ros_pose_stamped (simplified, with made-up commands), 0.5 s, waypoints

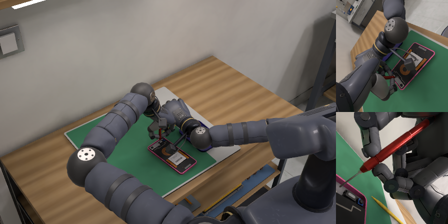R 718 37 835, 77 -5 -64, 62 31 72, 0, tips 35 65 102, 21 42 64, 5 40 64, -10 38 59, -22 38 55. L 593 112 848, 7 23 -97, -15 96 21, 0, tips 18 -36 106, 18 -57 108, 6 -45 63, -10 -43 56, -22 -42 51. Base. Camera -283 470 1796, 69 -31 -66, -39 -92 2
right_pose: {position: {x: 0.7179, y: 0.0365, z: 0.8353}, orientation: {x: 0.541, y: 0.725, z: 0.234, w: 0.356}}
right_gripper: {position: 0.0000}
right_thumb: {thumb_x: 0.0347, thumb_y: 0.0651, thumb_z: 0.1019}
right_index: {index_x: 0.0207, index_y: 0.0417, index_z: 0.0639}
right_middle: {middle_x: 0.0054, middle_y: 0.0400, middle_z: 0.0642}
right_ring: {ring_x: -0.0099, ring_y: 0.0380, ring_z: 0.0590}
right_little: {little_x: -0.0221, little_y: 0.0378, little_z: 0.0548}
left_pose: {position: {x: 0.5929, y: 0.1118, z: 0.8480}, orientation: {x: -0.072, y: 0.990, z: 0.111, w: 0.044}}
left_gripper: {position: 0.0000}
left_thumb: {thumb_x: 0.0179, thumb_y: -0.0361, thumb_z: 0.1064}
left_index: {index_x: 0.0184, index_y: -0.0570, index_z: 0.1080}
left_middle: {middle_x: 0.0059, middle_y: -0.0454, middle_z: 0.0632}
left_ring: {ring_x: -0.0098, ring_y: -0.0432, ring_z: 0.0560}
left_little: {little_x: -0.0219, little_y: -0.0416, little_z: 0.0507}
base: {forward: 0.0000, left: 0.0000, turn_left: 0.000}

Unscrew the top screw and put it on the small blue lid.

right_pose: {position: {x: 0.7180, y: 0.0365, z: 0.8352}, orientation: {x: 0.541, y: 0.725, z: 0.234, w: 0.356}}
right_thumb: {thumb_x: 0.0343, thumb_y: 0.0655, thumb_z: 0.1017}
right_index: {index_x: 0.0206, index_y: 0.0417, index_z: 0.0645}
right_middle: {middle_x: 0.0054, middle_y: 0.0397, middle_z: 0.0643}
right_ring: {ring_x: -0.0099, ring_y: 0.0380, ring_z: 0.0589}
right_little: {little_x: -0.0218, little_y: 0.0374, little_z: 0.0550}
left_pose: {position: {x: 0.5937, y: 0.1084, z: 0.8457}, orientation: {x: 0.188, y: 0.975, z: 0.094, w: 0.071}}
left_thumb: {thumb_x: 0.0185, thumb_y: -0.0443, thumb_z: 0.1015}
left_index: {index_x: 0.0197, index_y: -0.0511, index_z: 0.1050}
left_middle: {middle_x: 0.0060, middle_y: -0.0453, middle_z: 0.0631}
left_ring: {ring_x: -0.0100, ring_y: -0.0425, ring_z: 0.0557}
left_little: {little_x: -0.0216, little_y: -0.0417, little_z: 0.0506}
